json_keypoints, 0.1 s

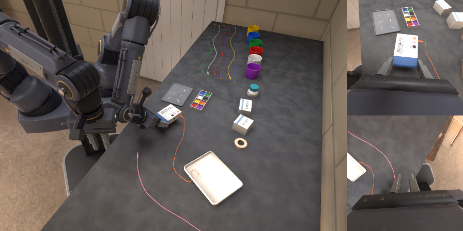R 505 48 201, 0 0 -100, -36 -93 0, 20. L 349 281 56, -25 66 -71, 94 35 1, 65. Camera 962 64 728, -64 29 -71, 41 91 0
{"right": {"points": [504.7, 48.6, 321.5, 512.4, 66.9, 201.4, 497.8, 29.4, 201.5]}, "left": {"points": [378.5, 201.6, 140.6, 388.6, 296.0, 55.9, 309.5, 266.3, 55.5]}}

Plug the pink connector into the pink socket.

{"right": {"points": [496.8, 61.5, 302.2, 504.4, 79.8, 182.2, 489.8, 42.4, 182.3]}, "left": {"points": [350.8, 175.2, 150.8, 377.0, 264.4, 66.2, 302.6, 254.9, 66.4]}}
